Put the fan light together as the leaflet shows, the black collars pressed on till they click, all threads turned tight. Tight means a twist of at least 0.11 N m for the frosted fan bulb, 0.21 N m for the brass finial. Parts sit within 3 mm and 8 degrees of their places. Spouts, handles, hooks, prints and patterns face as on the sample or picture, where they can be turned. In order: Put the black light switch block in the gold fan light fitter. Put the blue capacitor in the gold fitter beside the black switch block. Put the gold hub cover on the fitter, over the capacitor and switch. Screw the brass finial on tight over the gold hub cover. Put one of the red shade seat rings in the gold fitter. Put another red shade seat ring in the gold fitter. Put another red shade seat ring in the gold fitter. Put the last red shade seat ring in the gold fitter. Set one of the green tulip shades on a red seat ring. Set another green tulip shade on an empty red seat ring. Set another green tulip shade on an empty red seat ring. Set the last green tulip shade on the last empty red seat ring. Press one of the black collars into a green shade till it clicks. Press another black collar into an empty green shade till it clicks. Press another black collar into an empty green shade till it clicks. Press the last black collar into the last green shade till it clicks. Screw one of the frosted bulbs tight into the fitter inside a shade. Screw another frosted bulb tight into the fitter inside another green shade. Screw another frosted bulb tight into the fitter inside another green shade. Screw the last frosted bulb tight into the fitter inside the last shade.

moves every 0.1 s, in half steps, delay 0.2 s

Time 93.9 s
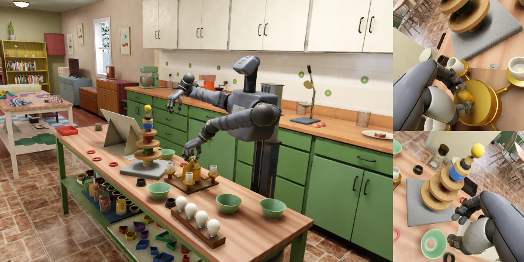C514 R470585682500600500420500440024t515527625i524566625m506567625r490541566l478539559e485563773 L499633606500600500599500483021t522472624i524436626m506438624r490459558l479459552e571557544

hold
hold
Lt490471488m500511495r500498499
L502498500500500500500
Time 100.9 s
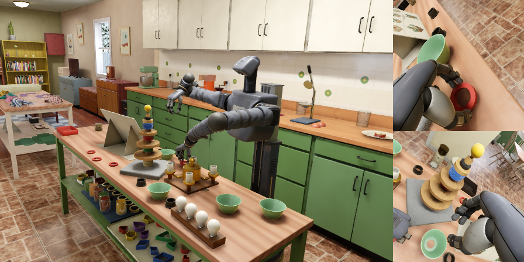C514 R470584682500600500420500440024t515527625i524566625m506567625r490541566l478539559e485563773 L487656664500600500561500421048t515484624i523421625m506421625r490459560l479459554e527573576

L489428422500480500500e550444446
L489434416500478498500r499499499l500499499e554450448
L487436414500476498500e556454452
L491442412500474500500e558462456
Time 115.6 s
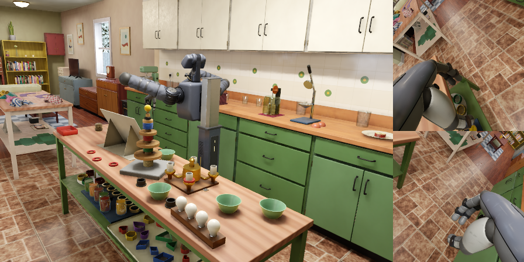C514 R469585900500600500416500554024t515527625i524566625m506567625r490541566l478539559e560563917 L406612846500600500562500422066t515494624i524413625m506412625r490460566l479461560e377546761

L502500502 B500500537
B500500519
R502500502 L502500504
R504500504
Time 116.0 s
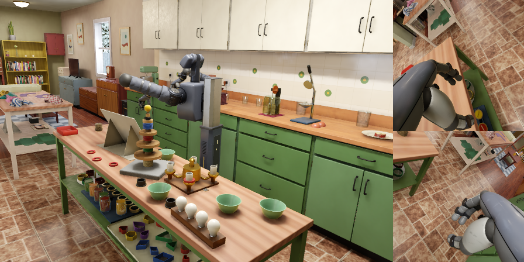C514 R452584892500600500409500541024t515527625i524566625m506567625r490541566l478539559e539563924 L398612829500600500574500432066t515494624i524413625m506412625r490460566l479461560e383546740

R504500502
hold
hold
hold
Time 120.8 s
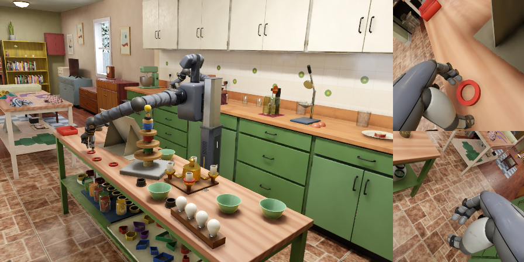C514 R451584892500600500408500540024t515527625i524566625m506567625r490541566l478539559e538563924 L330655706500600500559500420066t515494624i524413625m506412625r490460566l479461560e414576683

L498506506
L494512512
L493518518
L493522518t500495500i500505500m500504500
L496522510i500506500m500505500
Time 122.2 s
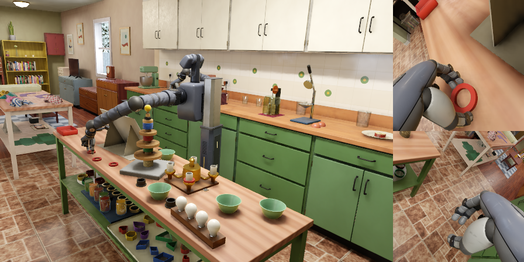C514 R451584892500600500408500540024t515527625i524566625m506567625r490541566l478539559e538563924 L328661709500600500559500420051t515488624i524421625m506422625r490460566l479461559e409576687

Lt501482497i499510498m500509498r500500497
L502492500r500500497l501499498
L502480500500502500500r500500497l500500498
L500470502500510500500i499510499r500500497l500500498
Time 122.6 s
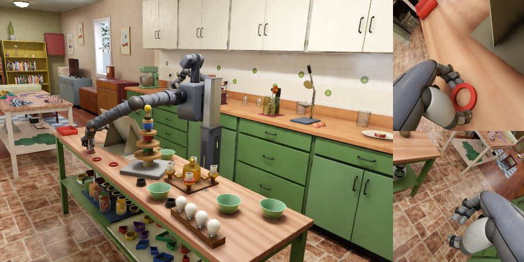C514 R451584892500600500408500540024t515527625i524566625m506567625r490541566l478539559e538563924 L328661709500600500559500420048t515485624i524422625m506422625r490460562l479461556e409576687

L498466508500518500500
L495456516500524500500r500499497l500499498
L495446522500528500500
L493434532500530500500
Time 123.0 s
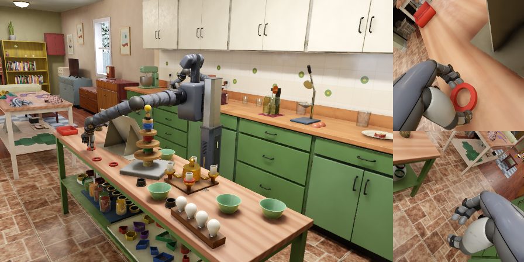C514 R451584892500600500408500540024t515527625i524566625m506567625r490541566l478539559e538563924 L328655711500600500552500415048t515485624i524422625m506422625r490460559l479461554e410575686

L492428538500528500500r500499499l500499499
L491432536500520500500
L493444530500512500500
L497460522500506498500r499499499l500499499
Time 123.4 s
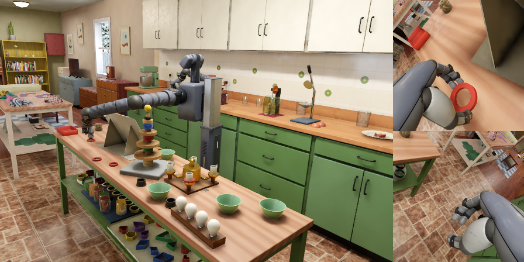C514 R451584892500600500408500540024t515527625i524566625m506567625r490541566l478539559e538563924 L327641717500600500533500406048t515485624i524422625m506422625r490459557l478459552e408574688

L499474516500504498500
L498486508500502500500
hold
hold
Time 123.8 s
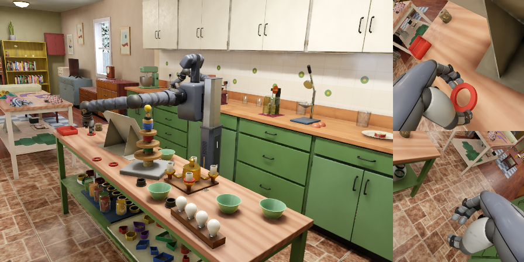C514 R451584892500600500408500540024t515527625i524566625m506567625r490541566l478539559e538563924 L326633722500600500529500404048t515485624i524422625m506422625r490458556l478458551e406573689

hold
R500496500 L500498500
R500486500e500486500 L500486500e500486500
R500472500e500470500 L500472500e500470500
R502458500e500460500 L502458500e500460500
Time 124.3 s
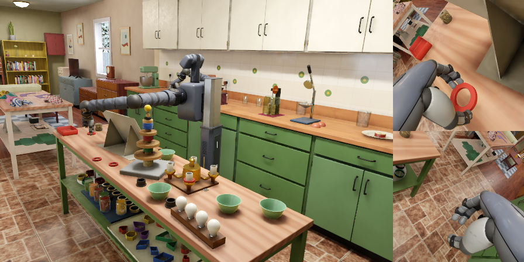C514 R451584892500600500408500540024t515527625i524566625m506567625r490541566l478539559e538563924 L326632722500600500529500404048t515485624i524422625m506422625r490458556l478458551e406573689

R502450500e498456500 L502448500e502458498
R500450500e498454500 L500448500e502458498
R500456500e498458500 L500456500e500458500
R500458500e500458500 L500458500e500458500
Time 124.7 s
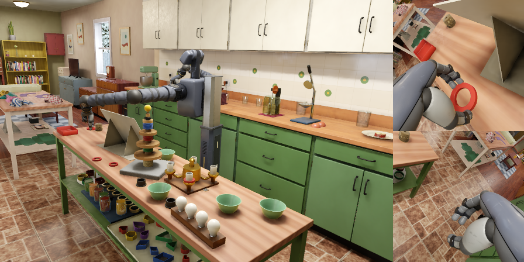C514 R451574892500600500408500540024t515527625i524566625m506567625r490541566l478539559e538555924 L326622722500600500529500404048t515485624i524422625m506422625r490458556l478458551e407565689

R500458500e500458500 L500458502e500458500
R500460500e500458500 L500460502e500458500
R500458500e500458500 L500458500e500458500
R500458500e500458500 L500458500e500458500
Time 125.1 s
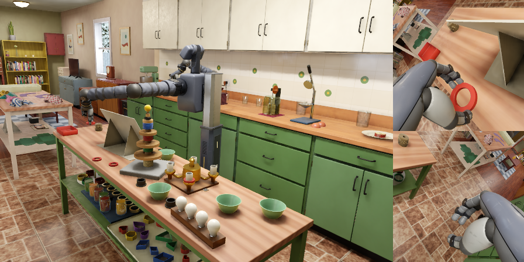C514 R451565892500600500408500540024t515527625i524566625m506567625r490541566l478539559e538546924 L326613722500600500529500404048t515485624i524422625m506422625r490458556l478458551e407556689

R500458500e500458500 L500458500e500458500
R500464500e502460500 L500462500e500458500
R500474500e504466500 L500474500e500462500
L500488500e500478500
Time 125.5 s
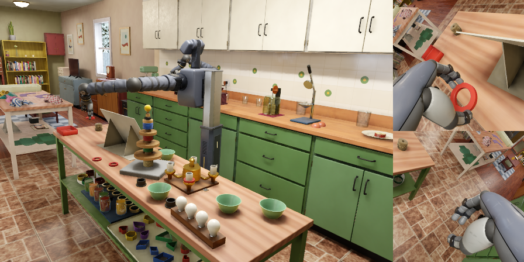C514 R451556892500600500408500540024t515527625i524566625m506567625r490541566l478539559e538537924 L326604722500600500529500404048t515485624i524422625m506422625r490458556l478458551e406547689

L500498500
hold
hold
hold
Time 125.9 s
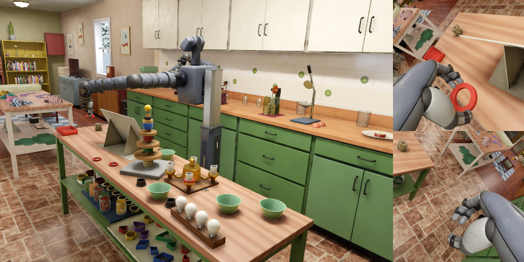C514 R451554892500600500408500540024t515527625i524566625m506567625r490541566l478539559e538532924 L326602722500600500529500404048t515485624i524422625m506422625r490458556l478458551e406542689

R502498500 B500500501
B500500507
B500500520
L502500498 B500500536
R498498496 L502500494 B500500550
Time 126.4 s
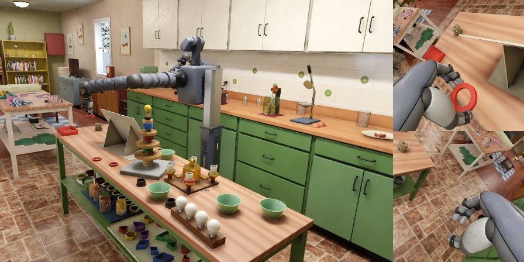C514 R450554892500600500408500539024t515527625i524566625m506567625r490541566l478539559e538532924 L327602720500600500530500405048t515485624i524422625m506422625r490458556l478458551e407542689

B500500560
R498498496 L500500496 B500500567
B500500572
L502500500 B500500575
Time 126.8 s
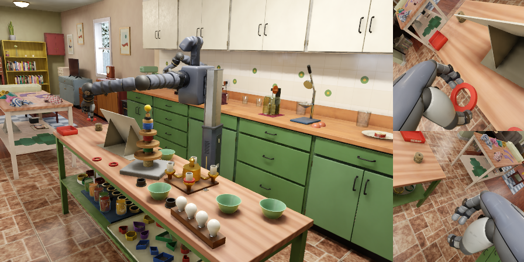C514 R434554881500600500403500524024t515527625i524566625m506567625r490541566l478539559e519532927 L339602692500600500544500410048t515485624i524422625m506422625r490458556l478458551e421543676

B500500574
B500500569
L500498500 B500500561
B500500552
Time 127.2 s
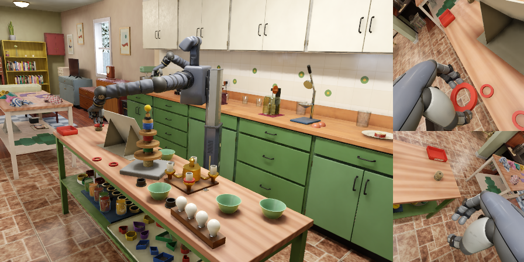C514 R415554863500600500400500503024t515527625i524566625m506567625r490541566l478539559e488532926 L364602658500600500563500422048t515485624i524422625m506422625r490458556l478458551e448543660

B500500540
L498498504 B500500526
R502500504 B500500511
L496498504
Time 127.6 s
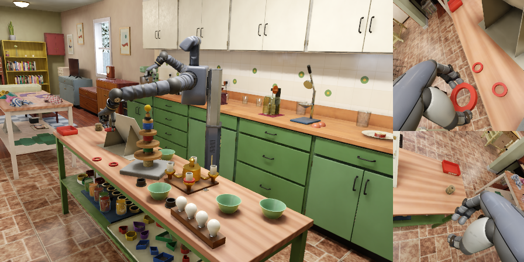C514 R406554849500600500401500488024t515527625i524566625m506567625r490541566l478539559e466532921 L384602638500600500573500432048t515485624i524422625m506422625r490458556l478458551e469543652

hold
hold
hold
R500500500
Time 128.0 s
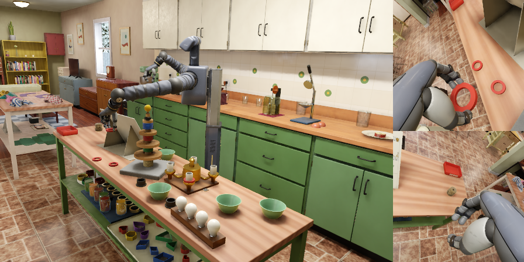C514 R405554848500600500401500487024t515527625i524566625m506567625r490541566l478539559e463532920 L385602638500600500574500433048t515485624i524422625m506422625r490458556l478458551e471542651

hold
hold
L508496492
L519494479
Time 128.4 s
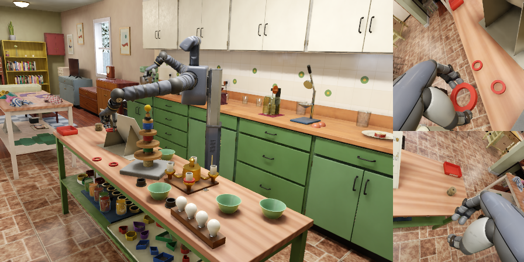C514 R405554848500600500401500487024t515527625i524566625m506567625r490541566l478539559e464532920 L385602638500600500574500433048t515485624i524422625m506422625r490458556l478458551e471542651

L535492463
L548494448500498500500
L562500438500492500500
L573510433500488500500
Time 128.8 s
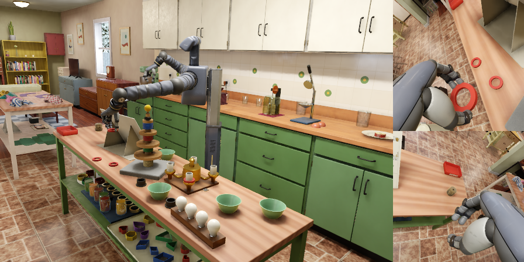C514 R405554848500600500401500487024t515527625i524566625m506567625r490541566l478539559e464532920 L390601632500600500574500433048t515485624i524422625m506422625r490458556l478458551e473543651

L582520437500484500500
L582528443500482500500
L584538451500476500500
L586542459500472498500e574524507
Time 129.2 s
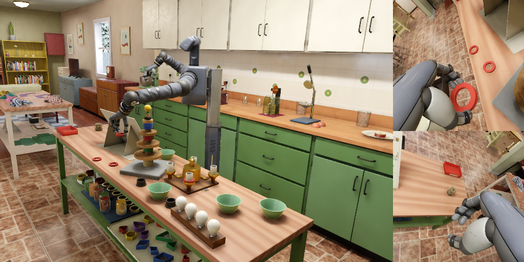C514 R405554848500600500401500487024t515527625i524566625m506567625r490541566l478539559e464532920 L406604618500600500580500440048t515485624i524422625m506422625r490458556l478458551e482545650

L587544469500468498500
L583544477500466500500
L579542483500464500500
L574536487500464500500
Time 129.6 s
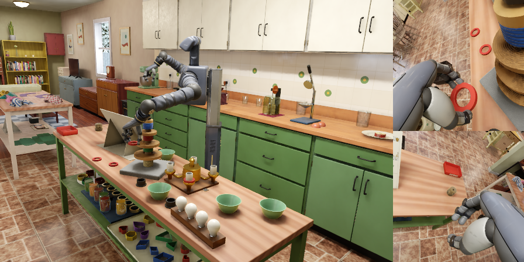C514 R405554848500600500401500487024t515527625i524566625m506567625r490541566l478539559e464532920 L424613610500600500591500459048t515485624i524422625m506422625r490458556l478458551e497550651

L568534491498464500500
L566532495498464500500
L562528498500464500500
L560526498500464500500
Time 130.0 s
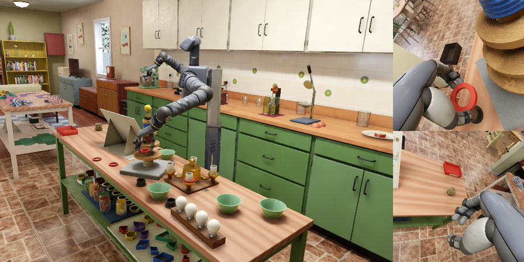C514 R405554848500600500401500487024t515527625i524566625m506567625r490541566l478539559e464532920 L439621608500600500599500485048t515485624i524422625m506422625r490458556l478458551e513552655

L556526500500466500500
L554524502500466500500
L552522504500464500500
L552520504500464500500
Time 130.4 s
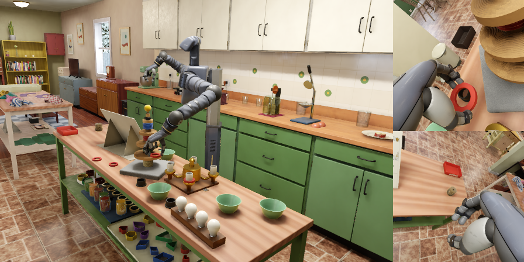C514 R405554848500600500401500487024t515527625i524566625m506567625r490541566l478539559e464532920 L452627607500600500599500511048t515485624i524422625m506422625r490458556l478458551e525552661

L550518504500464500500
L548516504500466500500
L538514504500472500500
L530512503500476500500
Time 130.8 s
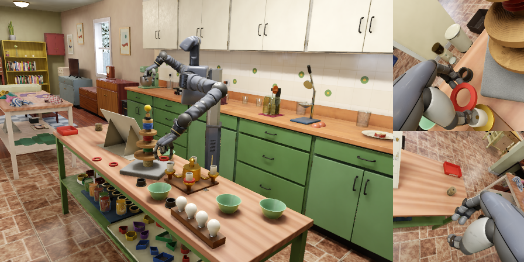C514 R405554848500600500401500487024t515527625i524566625m506567625r490541566l478539559e464532920 L463631608500600500593500537048t515485624i524422625m506422625r490458556l478458551e534548666

L520508501500482500500
L514506501500488500500
hold
L502500500
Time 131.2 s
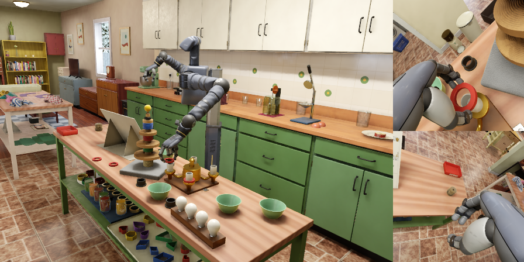C514 R405554848500600500401500487024t515527625i524566625m506567625r490541566l478539559e464532920 L469633609500600500586500552048t515485624i524422625m506422625r490458556l478458551e537543668

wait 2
L500500500
L502504500502500500500
L502508500504500500500
L502510500504500500500
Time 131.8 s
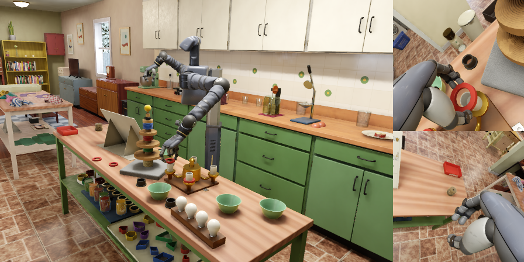C514 R405554848500600500401500487024t515527625i524566625m506567625r490541566l478539559e464532920 L469633609500600500585500553048t515485624i524422625m506422625r490458556l478458551e537542668

L502512500
L502512500
L500510500
L500510500
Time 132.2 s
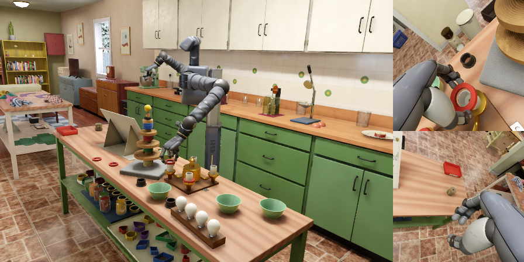C514 R405554848500600500401500487024t515527625i524566625m506567625r490541566l478539559e464532920 L470636609500600502585499553048t515485624i524422625m506422625r490458556l478458551e537544668

L500510500
L500510500
L500510500
L500510500
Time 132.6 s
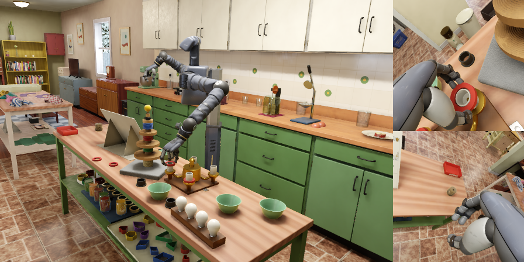C514 R405554848500600500401500487024t515527625i524566625m506567625r490541566l478539559e464532920 L470638609500600502585499553048t515485624i524422625m506422625r490458556l478458551e536546667

L500510500e494504494
L500510500
L500510500
L500510500
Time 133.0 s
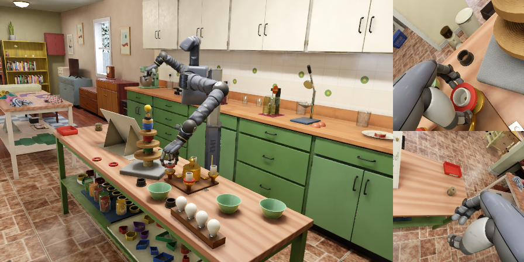C514 R405554848500600500401500487024t515527625i524566625m506567625r490541566l478539559e464533920 L470640609500600502585499553048t515485624i524422625m506422625r490458556l478458551e536547667

L500512500
L500510500
L500510500
L500510500
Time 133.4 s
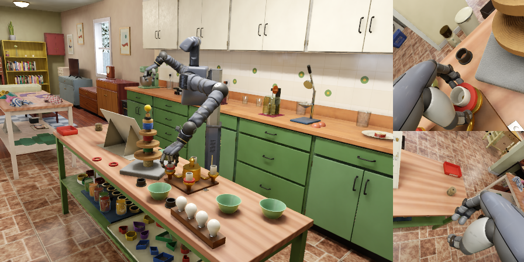C514 R405554848500600500401500487024t515527625i524566625m506567625r490541566l478539559e464533920 L470643609500600502585499553048t515485624i524422625m506422625r490458556l478458551e535549667

L500510500
L500510500
L500510500
hold
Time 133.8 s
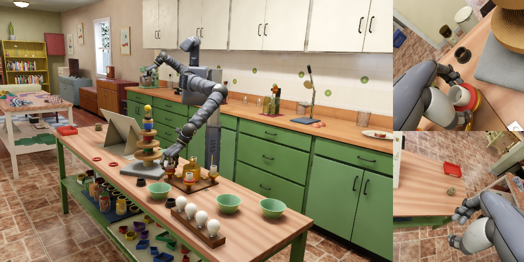C514 R405554848500600500401500487024t515527625i524566625m506567625r490541566l478539559e464533920 L470645609500600502585499553048t515485624i524422625m506422625r490458556l478458551e535551667

hold
hold
L502502500502500500500t501487498i500507499m499506499
Lt500495500i500503500m500502500
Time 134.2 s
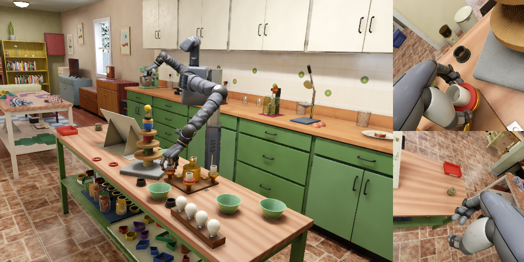C514 R405554848500600500401500487024t515527625i524566625m506567625r490541566l478539559e464533920 L470646609500600502585499553048t515485624i524422625m506422625r490458556l478458551e535552667

L500500500t500501500i500499500m500499500
Lt500502500i500498500m500498500
L500500500t500503500i500497500m500497500
Lt500504500i500496500m500496500
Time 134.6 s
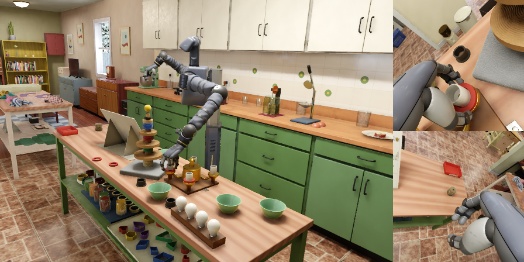C514 R405554848500600500401500487024t515527625i524566625m506567625r490541566l478539559e464533920 L470646609500600503585498553052t515487624i524421625m506421625r490458556l478458551e535552667

Lt500505500i500494500m500494500r500500503l501502502
Lr500501504l500501503
Lr500502507l501502505
Lr500500504l500501503
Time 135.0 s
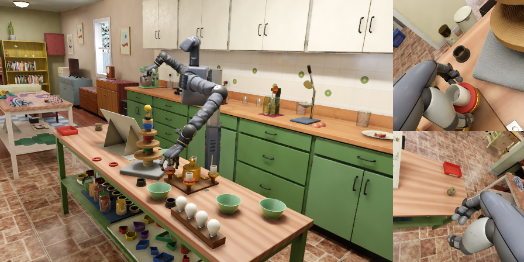C514 R405554848500600500401500487024t515527625i524566625m506567625r490541566l478539559e464533920 L470646609500600503585498553062t515492624i524415625m506416625r490458558l478459552e535552667

Lr500500504l501502503
Ll501501503
L500496500r500500502
L500486500r500500502
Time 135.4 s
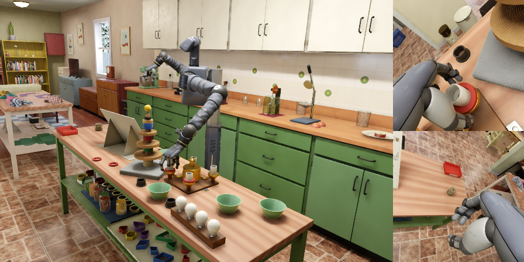C514 R405554848500600500401500487024t515527625i524566625m506567625r490541566l478539559e464533920 L470646609500600503585498553064t515493624i524414625m506414625r490459564l478461557e535552667

L500476502l500500501
L500466502r500501501
L496458498t500501500i499498500m500498500
L484450489500506500500
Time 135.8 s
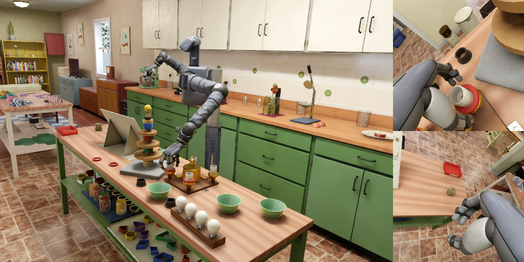C514 R405554848500600500401500487024t515527625i524566625m506567625r490541566l478539559e464533920 L470643609500600503585498553064t515493624i524414625m506414625r490459566l479461559e535550667

L463448479500510500500i500499500
L439458464500514500500
L418472455500516500500e434508459
L406480452500514500500e420510455
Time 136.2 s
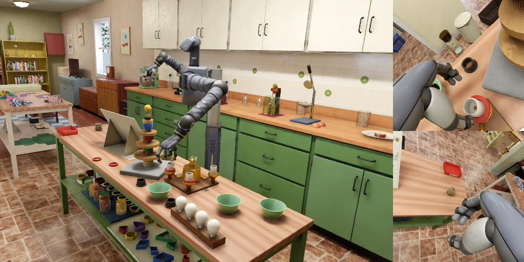C514 R405554849500600500401500487024t515527625i524566625m506567625r490541566l478539559e463533920 L465632606500600503588498548067t515494624i524412625m506412625r490460566l479461559e534545666

L404482454498510500500e416516457
L404482460498508500500e414516463
L402480464498506500500
L401480468
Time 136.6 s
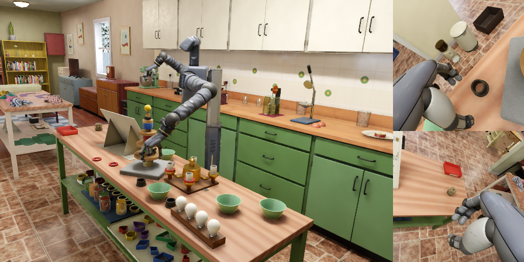C514 R405554848500600500401500487024t515527625i524566625m506567625r490541566l478539559e464533920 L445628596501600503592498540067t515494624i524412625m506412625r490460566l479461559e519548657

L399480472
L399478478498496500500
L397476486498494500500
L400472494498492500500
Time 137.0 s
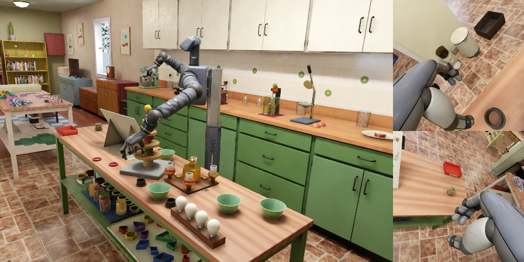C514 R405554848500600500401500487024t515527625i524566625m506567625r490541566l478539559e464532920 L424623589501600502592499538067t515494624i524412625m506412625r490460566l479461559e499549651

L398468500500490500500
L400468512500486500500
L403468524498482500500
L409466536498480500500
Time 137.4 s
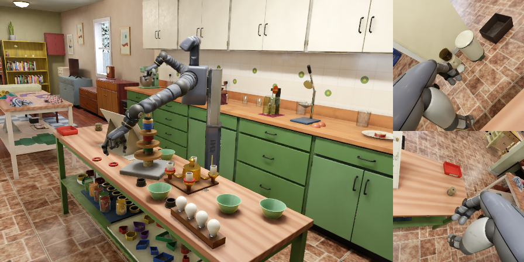C514 R405554848500600500401500487024t515527625i524566625m506567625r490541566l478539559e464532920 L402617588501600502590498544067t515494624i524412625m506412625r490460566l479461559e478545650

L414466549498478502500
L425470565500476502500
L433476579500472500500
L449486588500468500500
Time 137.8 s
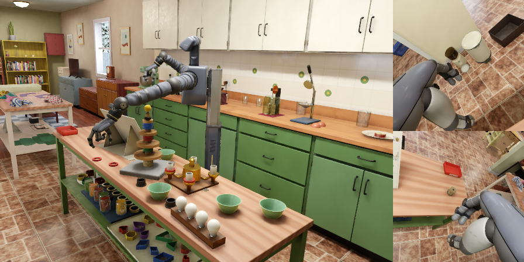C514 R405554848500600500401500487024t515527625i524566625m506567625r490541566l478539559e464532920 L383611597500600501582499557067t515494624i524412625m506412625r490460566l479461559e468543652

L462496594498466500500
L476508595498464500500
L486518595500464500500
L497530588500462500500
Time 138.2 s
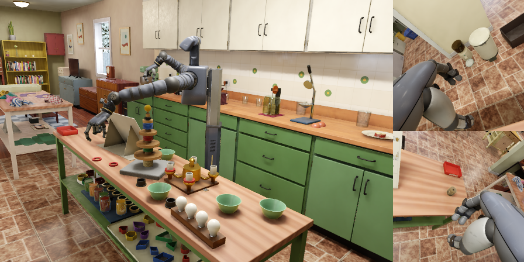C514 R405554848500600500401500487024t515527625i524566625m506567625r490541566l478539559e464532920 L372608616500600501567499574067t515494624i524412625m506412625r490460566l479461559e466541652

L503536580500462500500
L507544572500462500500
L511548564502464500500
L512550558502464500500
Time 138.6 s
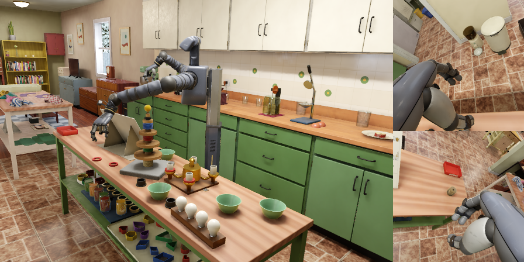C514 R405554848500600500401500487024t515527625i524566625m506567625r490541566l478539559e464532920 L372615634500600500544500590067t515494624i524412625m506412625r490460566l479461559e461541653

L514552551500462500500
L514554545500462500500
L516554539500464500500
L515554535502464500500
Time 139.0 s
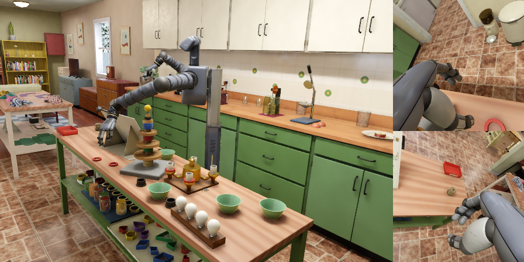C514 R405554848500600500401500487024t515527625i524566625m506567625r490541566l478539559e464532920 L375626646499600500518500598067t515494624i524412625m506412625r490460566l479461559e453542656

L513556531502464500500
L511556528500464498500
L511556524500464498500e453524532
L511554520500464500500e457524532
